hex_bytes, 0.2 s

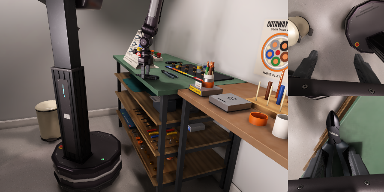R 14 320 1225, 0 100 0, 51 0 86, 43. L -597 205 1627, 0 100 0, 61 0 -79, 66. Base. Camera 1187, 1 35 94, 100 -2 0

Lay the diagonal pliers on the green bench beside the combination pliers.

8067FF823800800800B3680080080080080080065F800800800
